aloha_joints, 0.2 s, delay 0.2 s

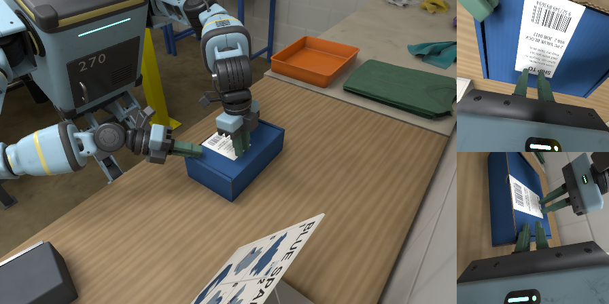R joints 86 45 -74 110 -149 25 -35, 586 -65 95, 64 69 -35, 45 4 89, 11. L joints 124 -6 -111 35 -74 78 -136, 669 17 93, 10 1 -99, -7 100 0, 19. Torso joints 383. Base. Camera 1024 -414 595, -50 54 -68, 75 66 -4
[2.161, -0.111, -1.936, 0.617, -1.285, 1.363, -2.374, 0.17, 1.494, 0.786, -1.297, 1.925, -2.601, 0.435, -0.610, 0.10, 0.383, 0.000, 0.000, 0.000]

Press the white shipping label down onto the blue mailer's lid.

[2.151, -0.132, -1.935, 0.573, -1.283, 1.368, -2.395, 0.47, 1.495, 0.781, -1.312, 1.912, -2.590, 0.439, -0.613, 0.12, 0.382, 0.000, 0.000, 0.000]
